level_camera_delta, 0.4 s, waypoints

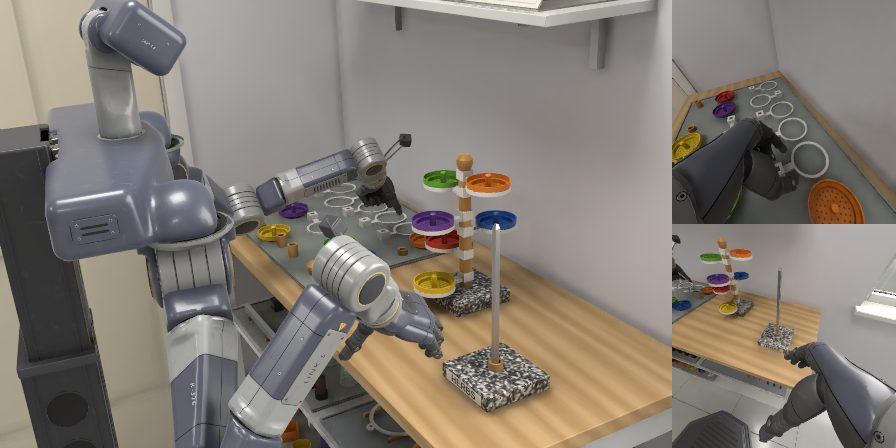R 29 560 938, -28 87 41, 90 9 43, 96, tips 15 -12 123, 21 106 124, 4 106 125, -13 107 122, -28 104 102. L 93 677 1775, 43 88 19, 39 1 -92, 21, tips 15 -22 125, 15 -72 126, 6 -43 75, -10 -40 66, -21 -39 60. Base. Camera 1631, -3 37 93, 100 7 0

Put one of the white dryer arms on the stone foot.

R497498504499500499500t500500500 L497502504499501500499t500500500i501501500m500500500r500500499l500500500 B480589508
